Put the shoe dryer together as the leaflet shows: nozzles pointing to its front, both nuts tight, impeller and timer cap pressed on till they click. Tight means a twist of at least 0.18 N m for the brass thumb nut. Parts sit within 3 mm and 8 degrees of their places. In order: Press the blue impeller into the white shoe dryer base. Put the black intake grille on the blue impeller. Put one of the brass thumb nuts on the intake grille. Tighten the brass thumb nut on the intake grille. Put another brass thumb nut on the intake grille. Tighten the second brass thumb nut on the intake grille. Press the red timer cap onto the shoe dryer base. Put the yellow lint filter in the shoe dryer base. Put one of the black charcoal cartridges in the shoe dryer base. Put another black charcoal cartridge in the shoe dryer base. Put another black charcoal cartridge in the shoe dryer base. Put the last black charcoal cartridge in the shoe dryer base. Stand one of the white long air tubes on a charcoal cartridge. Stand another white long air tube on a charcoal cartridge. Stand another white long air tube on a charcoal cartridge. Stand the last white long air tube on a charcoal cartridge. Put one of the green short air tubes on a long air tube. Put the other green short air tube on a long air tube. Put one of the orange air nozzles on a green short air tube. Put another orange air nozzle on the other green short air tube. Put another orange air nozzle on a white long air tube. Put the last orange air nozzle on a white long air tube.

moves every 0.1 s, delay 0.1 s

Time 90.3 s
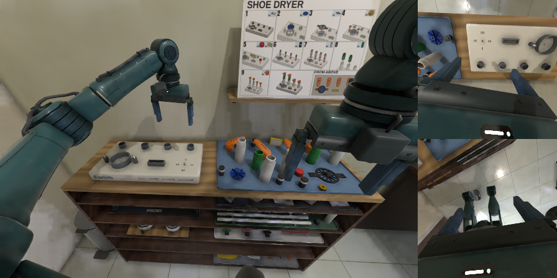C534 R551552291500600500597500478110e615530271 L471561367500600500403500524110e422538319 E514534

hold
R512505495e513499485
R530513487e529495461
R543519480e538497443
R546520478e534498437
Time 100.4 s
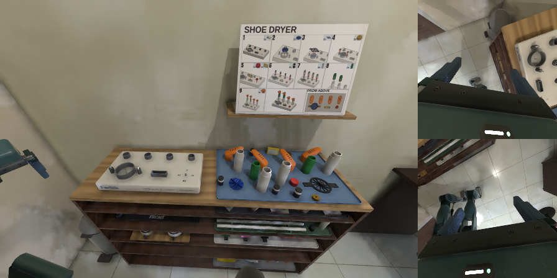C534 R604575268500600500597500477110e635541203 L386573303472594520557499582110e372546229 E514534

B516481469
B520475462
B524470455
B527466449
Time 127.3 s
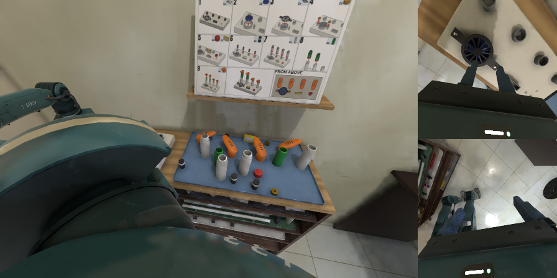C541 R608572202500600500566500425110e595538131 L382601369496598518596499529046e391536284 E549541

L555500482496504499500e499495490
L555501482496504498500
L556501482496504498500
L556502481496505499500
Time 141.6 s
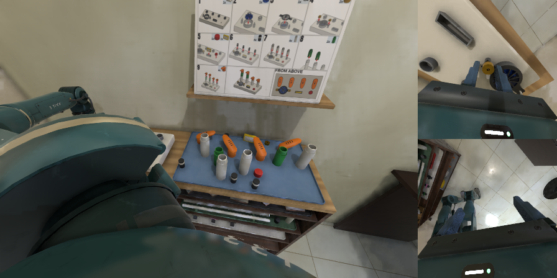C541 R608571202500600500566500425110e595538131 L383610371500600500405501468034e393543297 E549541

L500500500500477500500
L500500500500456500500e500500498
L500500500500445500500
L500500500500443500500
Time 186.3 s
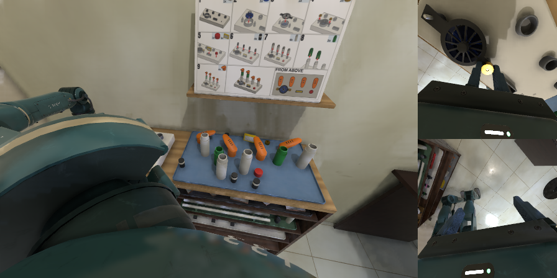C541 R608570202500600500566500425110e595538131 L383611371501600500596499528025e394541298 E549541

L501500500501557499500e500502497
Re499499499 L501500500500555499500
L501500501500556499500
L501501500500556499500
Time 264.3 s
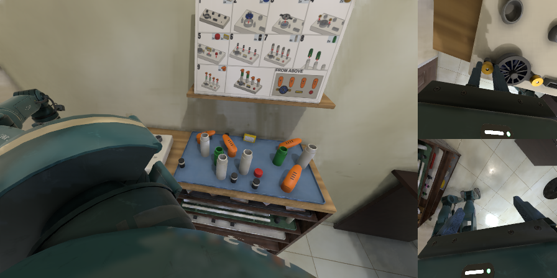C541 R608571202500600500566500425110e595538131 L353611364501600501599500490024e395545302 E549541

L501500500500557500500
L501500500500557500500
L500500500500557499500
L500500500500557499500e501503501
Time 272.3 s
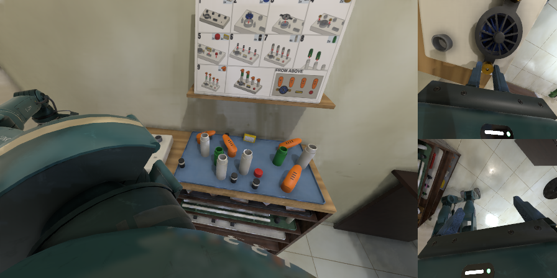C541 R608571202500600500566500425110e595538131 L353611364500600501483501402024e395546302 E549541

L501500500500557499500
L501500500500544499500
L501500500500524500500
hold
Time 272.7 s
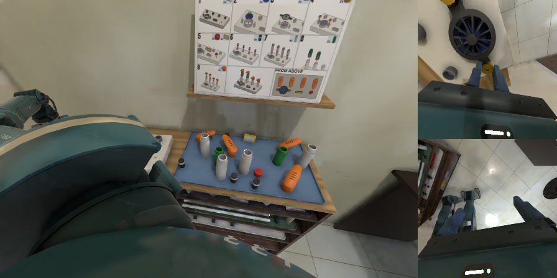C541 R608571202500600500566500425110e595538131 L353611364500600501429501429024e395546302 E549541

hold
L501500500500499500515
L501500500500499500510
hold
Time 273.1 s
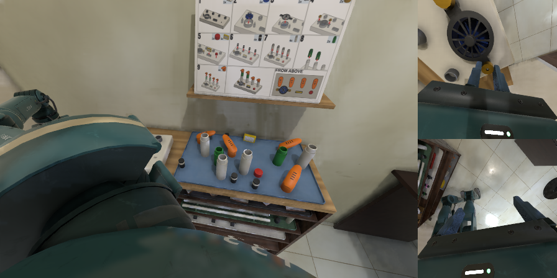C541 R608571202500600500566500425110e595538131 L354611364501600501429501430030e395546302 E549541

hold
L499500500500496500500
L499500500500477500500e501504499
L500500500500457500500
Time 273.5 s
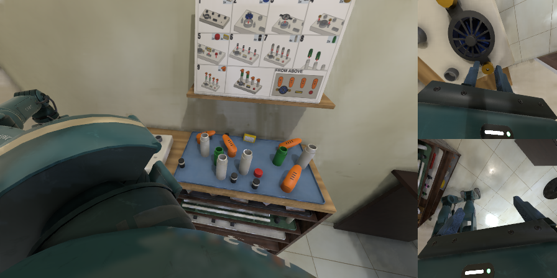C541 R608571202500600500566500425110e595538131 L353611364500600501439501421034e395546302 E549541

L500500500500446500500
L500500500500444500500
L500500500500443500500
L500500500500442500500e500502500
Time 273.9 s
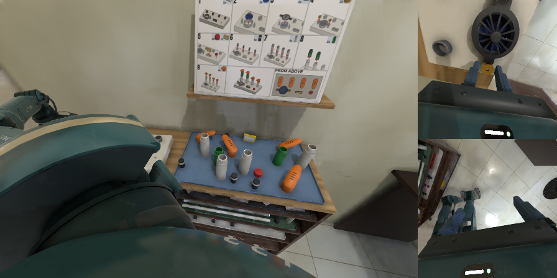C541 R608571202500600500566500425110e595538131 L353611364501600501503501400034e395546302 E549541

L500500500500443500500
L500500500500443500500
L500500499500444500500
L500500500500443500500
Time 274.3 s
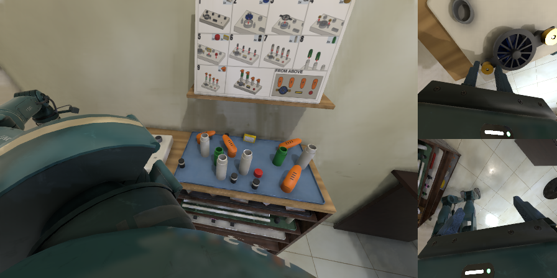C541 R608571202500600500566500425110e595538131 L353611364501600501576500434034e395546302 E549541

L500500500500443500500e500503499
L500500500500443500500
L500500500500443500500
L500500500499444500500
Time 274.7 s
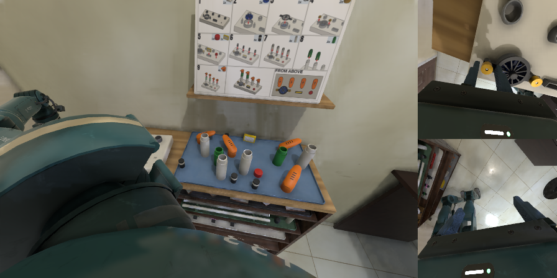C541 R608571202500600500566500425110e595538131 L353611364501600501598499521034e395547302 E549541

L500500500500444500500
L500500500500444500500
L500500500500443500500e500501499
L500500500500443500500
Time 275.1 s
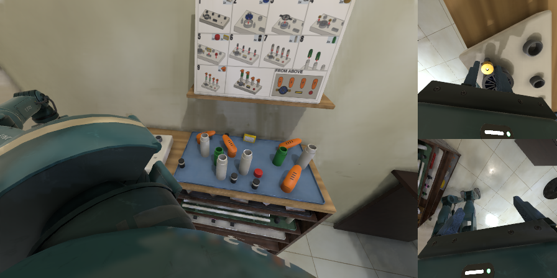C541 R608571202500600500566500425110e595538131 L353611364501600501560499580034e395546302 E549541

L500500500500443500500
L499500500499442500500
L500500500499442500500e501501501
L501500500500443500500
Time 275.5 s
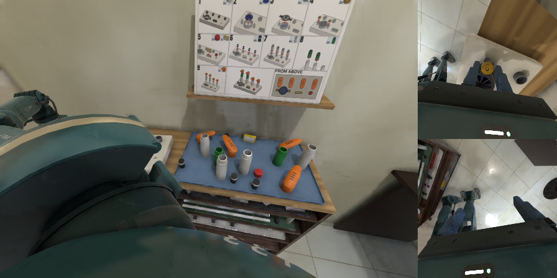C541 R608571202500600500566500425110e595538131 L353611364501600501482499598034e395546302 E549541

L500500500500444500500
L500500500500443500500
L500500500500443500500e499501502
L500500500500443500500
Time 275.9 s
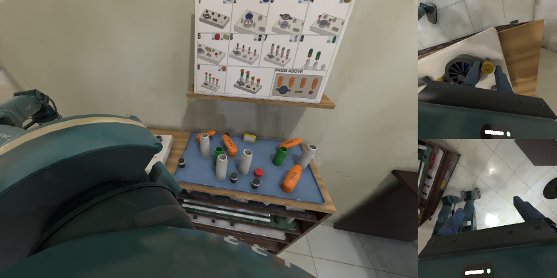C541 R608571202500600500566500425110e595538131 L353611364501600501410500545034e395545302 E549541

L500500500500443500500
L500500500500448500500
L500500500500467500500
L500500500500487500500
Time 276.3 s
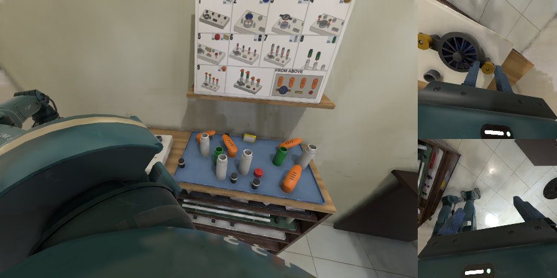C541 R608571202500600500566500425110e595538131 L353611364500600501403501477034e395545302 E549541

hold
L500500500500500499480
hold
L500500500500500500500
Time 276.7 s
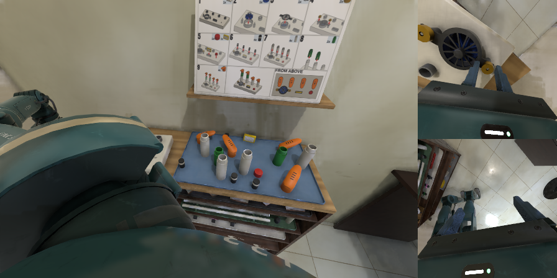C541 R608571202500600500566500425110e595538131 L353611364501600501403501475026e395545302 E549541

hold
L500500500500504500500
L500500500500523500500e500502501
L500500500500544500500
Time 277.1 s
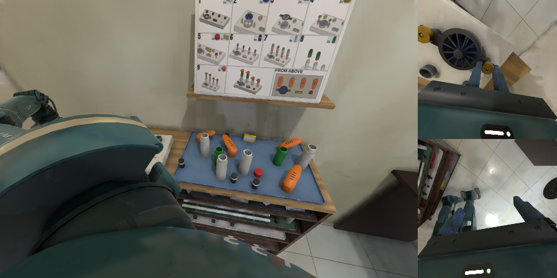C541 R608571202500600500566500425110e595538131 L353611364501600501401501487024e395545302 E549541

L500500500500555500500
L500500500500556500500e501503498
L500500500500556500500
L500500500500557500500
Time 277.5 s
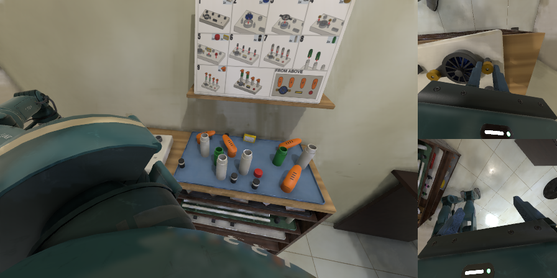C541 R608571202500600500566500425110e595538131 L353611364501600501416500554024e395546302 E549541

L500500500501557500500
L500500500501557500500
L500500500500557500500e500503500
L500500500500556500500
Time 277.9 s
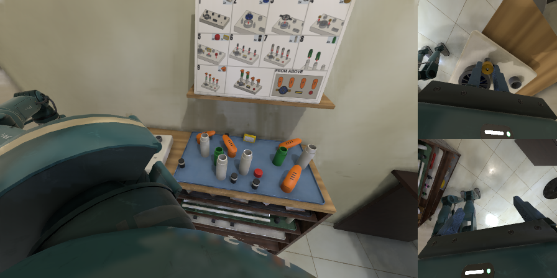C541 R608571202500600500566500425110e595538131 L353611364501600501483499599024e395545302 E549541

L500500500501557500500
L500500500501557500500
L500500500500558500500
L500500501500557500500
